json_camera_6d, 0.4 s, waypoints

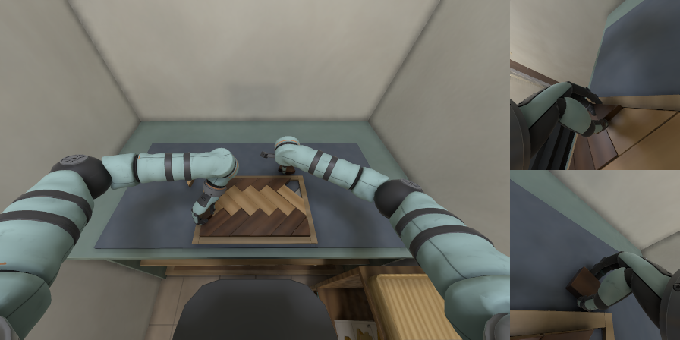R 133 -15 706, 0 63 77, 48 -68 56, 42, tips 13 10 105, 20 65 106, 5 65 106. L -155 150 556, 4 65 76, 68 -58 46, 21, tips 13 -23 104, 22 -61 106, 5 -52 104. Base. Head 0 45. Camera 570, 0 -63 -77
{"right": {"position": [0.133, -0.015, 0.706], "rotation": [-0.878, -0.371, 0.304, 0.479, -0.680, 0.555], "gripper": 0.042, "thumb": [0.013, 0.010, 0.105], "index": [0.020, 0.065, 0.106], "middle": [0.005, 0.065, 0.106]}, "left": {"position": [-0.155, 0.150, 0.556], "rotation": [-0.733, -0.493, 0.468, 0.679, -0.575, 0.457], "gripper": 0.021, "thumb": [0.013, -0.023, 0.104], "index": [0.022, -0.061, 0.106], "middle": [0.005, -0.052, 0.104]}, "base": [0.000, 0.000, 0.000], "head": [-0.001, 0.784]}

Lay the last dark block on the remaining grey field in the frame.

{"right": {"position": [0.134, -0.021, 0.700], "rotation": [-0.876, -0.370, 0.308, 0.482, -0.679, 0.554], "gripper": 0.024, "thumb": [0.015, 0.035, 0.099], "index": [0.019, 0.053, 0.103], "middle": [0.005, 0.053, 0.102]}, "left": {"position": [-0.160, 0.149, 0.558], "rotation": [-0.716, -0.396, 0.574, 0.673, -0.610, 0.418], "gripper": 0.006, "thumb": [0.014, -0.039, 0.099], "index": [0.018, -0.043, 0.101], "middle": [0.006, -0.052, 0.104]}, "base": [0.000, 0.000, 0.000], "head": [-0.002, 0.783]}
